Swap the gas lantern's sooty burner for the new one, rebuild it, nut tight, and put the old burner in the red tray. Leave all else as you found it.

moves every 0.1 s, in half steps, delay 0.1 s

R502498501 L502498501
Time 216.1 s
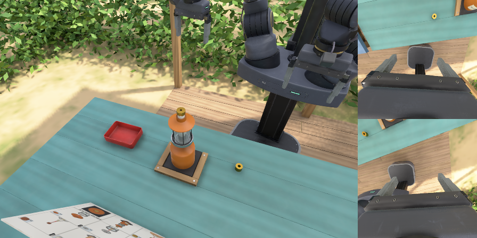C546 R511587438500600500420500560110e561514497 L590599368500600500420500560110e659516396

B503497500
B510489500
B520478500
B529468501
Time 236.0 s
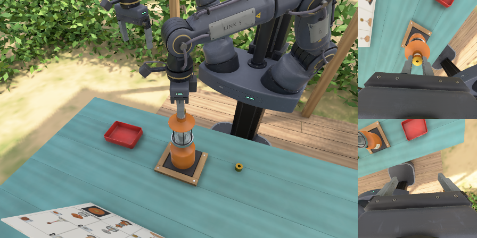C546 R461587432500600500420500559110e511514491 L499609363500600500482500598025e573534383

L504498500500384500500
L505498503500384500500
L505498503500382500500
L504498502500382500500
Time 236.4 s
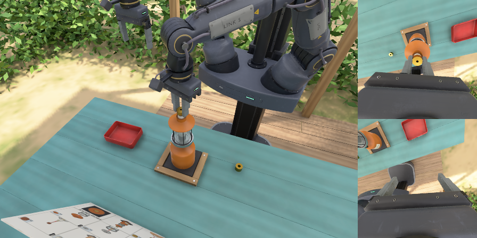C546 R461587432500600500420500559110e511514491 L499609363500600500415500552025e572532388

L504498502500382500500
L504498502500382500500
L504498502500382500500
L504498502500382500500
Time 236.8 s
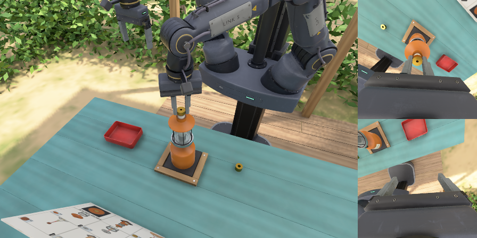C546 R461587432500600500420500559110e511514491 L499609363500600500404500471025e569531393

L503498504500382500500
L503498504500384500500
L504498502500384500500
L504498502500392500500
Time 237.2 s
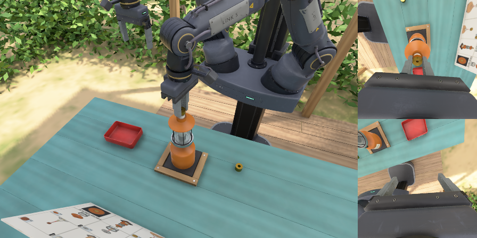C546 R461587432500600500420500559110e511514491 L499609363500600500459500409025e567531399

L504498502500430500500
L502498501500470500500
hold
hold
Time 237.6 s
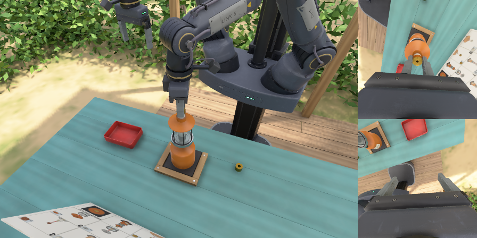C546 R461587432500600500420500559110e511514491 L499609363500600500489500401025e565531401

L502498501500500500512
hold
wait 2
L504498502
hold
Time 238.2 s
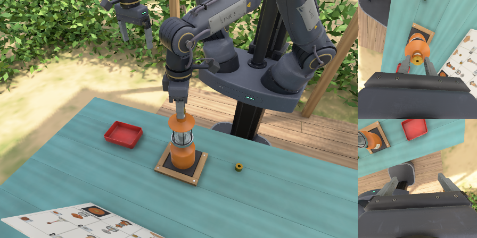C546 R461587432500600500420500559110e511514491 L499609363500600500489500401037e565531402

L504498500500508500500
L503498499500548500500
L503498499500590500500
L504498500500612500500
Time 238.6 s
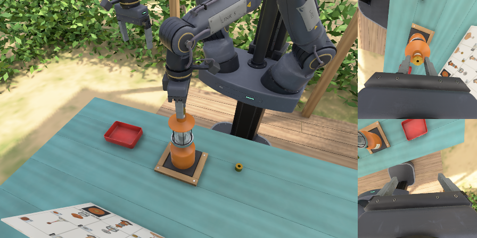C546 R461587432500600500420500559110e511514491 L499609363500600500467500406037e566531399

L504500500500616500500
L502498501500618500500
L502498501500616500500
L504498500500618500500
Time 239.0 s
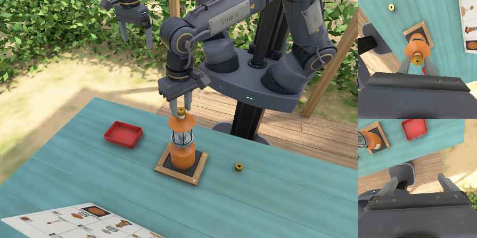C546 R461587432500600500420500559110e511514491 L499609363500600500408500461037e569531394

L504500500500616500500
L502498501500616500500
L502498501500616500500
L502498501500620500500
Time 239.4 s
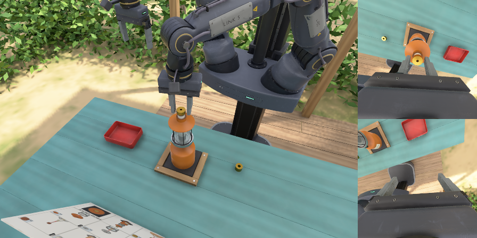C546 R461587432500600500420500559110e511514491 L499609363500600500409500542037e572532388

L504498500500620500500
L504498500500616500500
L504500500500616500500
L502500501501618498500
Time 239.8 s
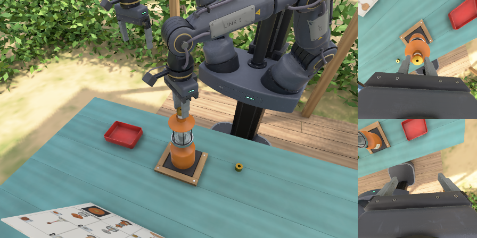C546 R461587432500600500420500559110e511514491 L499609363500600500462500592037e573533384

L502498501500616500500
L502498501500616500500
L504498502500616500500
L504500502500618500500
